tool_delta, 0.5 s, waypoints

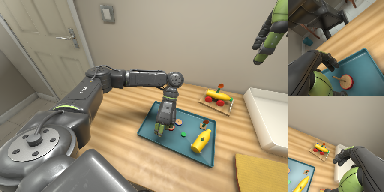R 241 104 242, 0 100 0, 61 0 79, 61, tips 15 8 124, 24 83 126, 6 86 125, -10 40 66, -21 39 60. L 76 491 306, 0 100 0, 31 0 95, 55, tips 15 -12 124, 24 -82 126, 6 -82 125, -10 -40 63, -22 -40 57. Base. Camera 1348, 0 70 72, 100 0 0

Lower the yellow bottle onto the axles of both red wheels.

R500500499500500500466t500517498i499490499m500488498r500500500l500501498 L440509430518483452499t500500500i500501500m500500500r500500502l500500502 B500500500
